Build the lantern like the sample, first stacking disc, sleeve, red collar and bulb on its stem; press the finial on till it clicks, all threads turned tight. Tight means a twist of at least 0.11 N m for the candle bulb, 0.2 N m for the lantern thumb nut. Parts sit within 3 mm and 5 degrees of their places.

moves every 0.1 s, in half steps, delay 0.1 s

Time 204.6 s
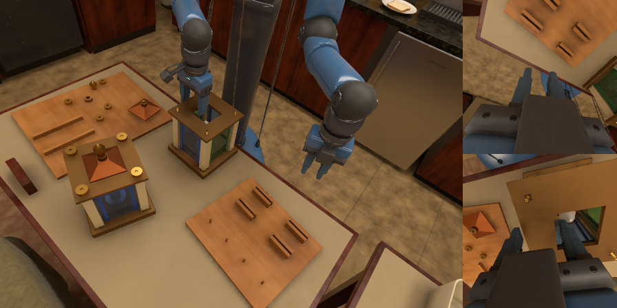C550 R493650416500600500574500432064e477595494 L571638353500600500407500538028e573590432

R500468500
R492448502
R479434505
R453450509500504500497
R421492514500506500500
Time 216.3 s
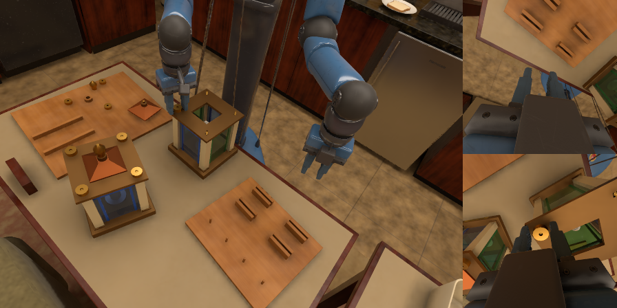C550 R482644405501600501587499549034e476593484 L571638353500600500407500538028e573590432

R502500500500430500500
R500500500500398500500
R500500502500388498500
R500500502500388498500
R500500500500388500500
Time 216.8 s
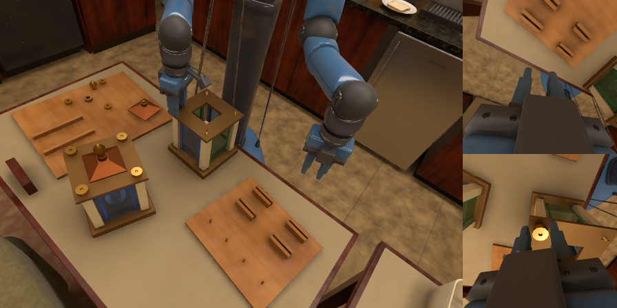C550 R482644405501600501507499600034e476593484 L571638353500600500407500538028e573590432

R500498500500386500500
R500498500500386498500
R500500500500388498500
R500500500500386498500
R500500500500386498500
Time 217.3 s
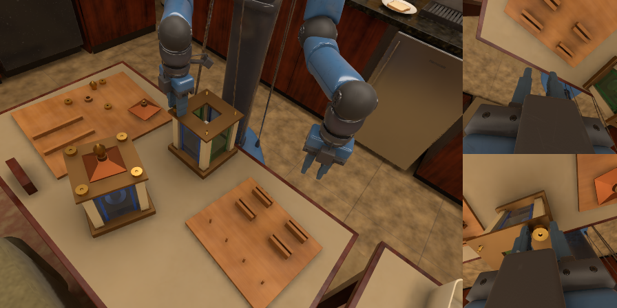C550 R482644405501600501421500562034e476593484 L571638353500600500407500538028e573590432

R500500500498388500500
R500498500498388500500
R500498502500386498500
R500500500500386498500
R500500500500388500500
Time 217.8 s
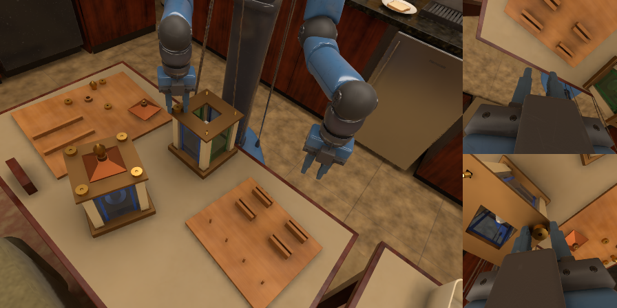C550 R482644405501600501408501461034e476593484 L571638353500600500407500538028e573590432

R500500500500388500500
R500500500500386498500
R500500500500388498500
R500498500498388498500
R500498502498386500500
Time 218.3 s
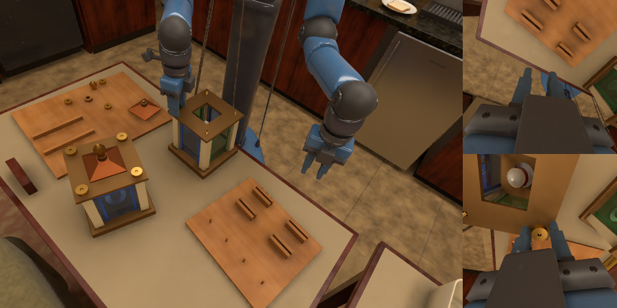C550 R482644405501600501490501400034e476593484 L571638353500600500407500538028e573590432

R500500502498386500500
R500500500500412500481
R500500500500460500500
R500500500500490500500
hold
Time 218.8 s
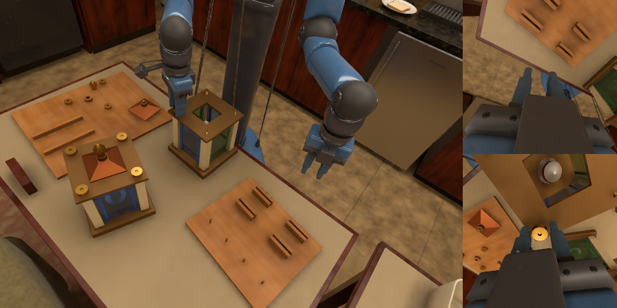C550 R482644405500600501549501413032e476593484 L571638353500600500407500538028e573590432

hold
hold
R500498500500526500500
R500498500500572500500
R500498500500602500500
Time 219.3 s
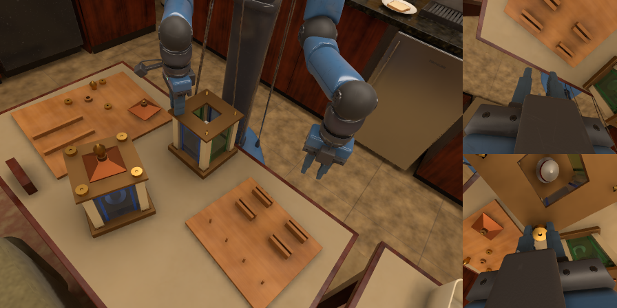C550 R482644405500600501526501403023e476593484 L571638353500600500407500538028e573590432

R500498500500612500500
R500498500500612502500
R500498500500612502500
R500498500502614502500
R500498500502614502500
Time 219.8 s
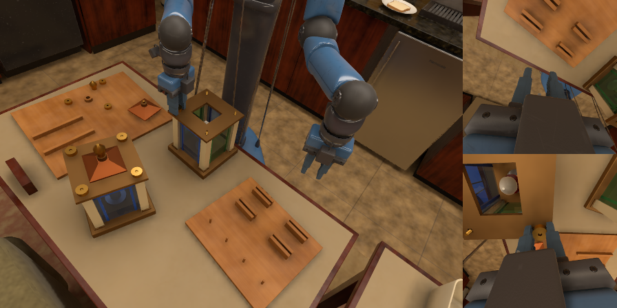C550 R482644405501600501421501438023e476593484 L571638353500600500407500538028e573590432

R500498500502612502500
R500498498500614500500
R500498498500614500500
R500498498500614502500
R500498498500612502500
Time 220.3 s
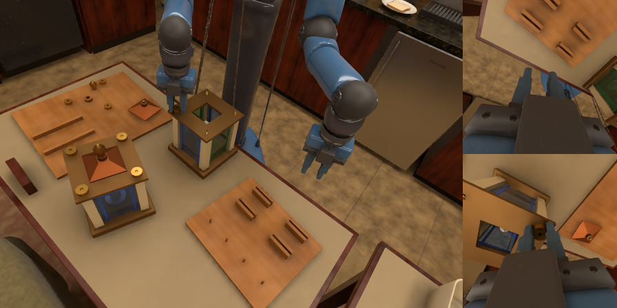C550 R482644405501600501404501530023e476593484 L571638353500600500407500538028e573590432

R500498498500612502500
R500498498500614502500
R500498498502614502500
R498498500502614502500
R498498500500612502500
